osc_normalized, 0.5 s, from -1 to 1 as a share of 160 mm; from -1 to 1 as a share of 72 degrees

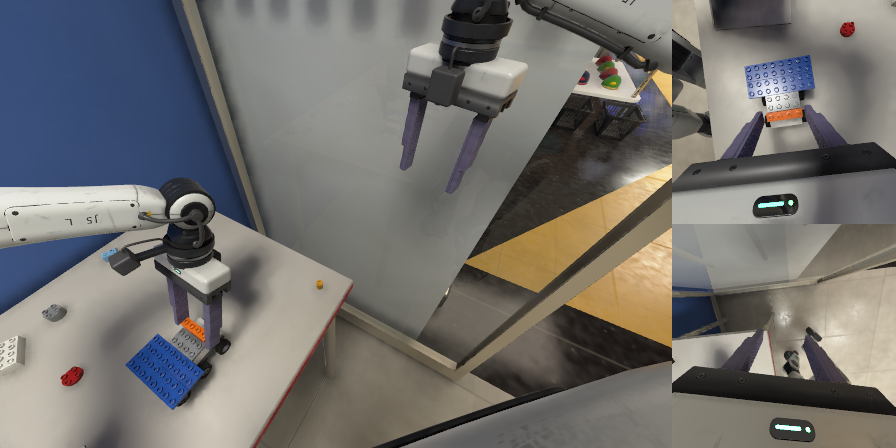R 450 -260 308, 0 0 -100, -87 -50 0, 76. L 400 183 71, -26 27 -93, 72 69 -1, 76. Base. Head -15 47. Camera 147 -21 564, 66 -18 -73, -26 -97 0

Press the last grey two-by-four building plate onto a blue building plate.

[0.000, 0.000, 0.000, 0.000, 0.000, 0.000, -0.18, 0.005, 0.043, 0.140, -0.002, -0.007, 0.007, 0.05, 0.000, 0.000, 0.000, 0.000, 0.000]
